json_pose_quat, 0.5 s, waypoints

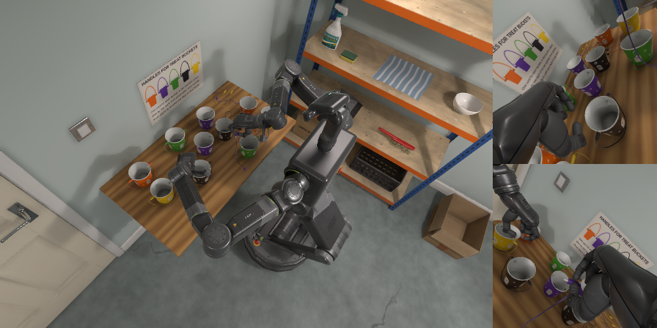R 364 101 1138, 29 10 -95, 89 33 31, 0, tips 17 35 107, 19 55 109, 6 46 62, -10 43 56, -22 41 51. L 454 305 1017, 10 -14 -98, -56 81 -17, 11, tips 18 -29 107, 17 -65 108, 6 -44 74, -10 -40 66, -22 -39 60. Base. Camera -79 730 2143, 26 -45 -85, -80 -60 7
{"right": {"position": [0.364, 0.101, 1.138], "rotation": [0.091, 0.566, 0.810, 0.127], "gripper": 0.000, "thumb": [0.017, 0.035, 0.107], "index": [0.019, 0.055, 0.109], "middle": [0.006, 0.046, 0.062], "ring": [-0.010, 0.043, 0.056], "little": [-0.022, 0.041, 0.051]}, "left": {"position": [0.454, 0.305, 1.017], "rotation": [0.026, -0.298, 0.950, -0.084], "gripper": 0.011, "thumb": [0.018, -0.029, 0.107], "index": [0.017, -0.065, 0.108], "middle": [0.006, -0.044, 0.074], "ring": [-0.010, -0.040, 0.066], "little": [-0.022, -0.039, 0.060]}, "base": [0.000, 0.000, 0.000]}

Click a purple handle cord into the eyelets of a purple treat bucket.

{"right": {"position": [0.365, 0.102, 1.110], "thumb": [0.018, 0.043, 0.103], "index": [0.020, 0.047, 0.104], "middle": [0.006, 0.045, 0.063], "little": [-0.022, 0.041, 0.052]}, "left": {"index": [0.018, -0.064, 0.108], "ring": [-0.010, -0.040, 0.065], "little": [-0.021, -0.039, 0.060]}}
